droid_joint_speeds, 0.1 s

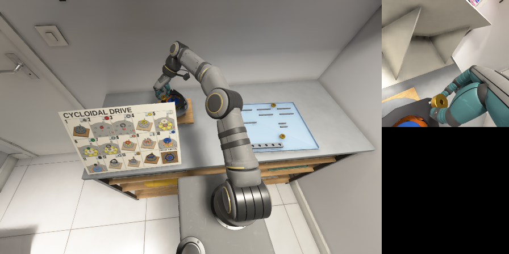R joints 0 61 38 41 4 85 -91, 540 229 164, -1 -1 -100, -37 93 0, 11, tips 13 23 104, 13 55 105, 6 37 53. Torso joints 530. Base. Head -6 57. Camera 10 152 689, 55 -6 -83, -10 -99 0

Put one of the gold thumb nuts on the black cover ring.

[-0.01, 0.05, -0.01, 0.06, -0.01, -0.10, -0.03, 1.00, 0.000, 0.000, 0.000, 0.000, 0.000, 0.000, 0.000, 0.000, 0.000, 0.000, 0.000, 0.000, 0.00, 0.00, 0.00]
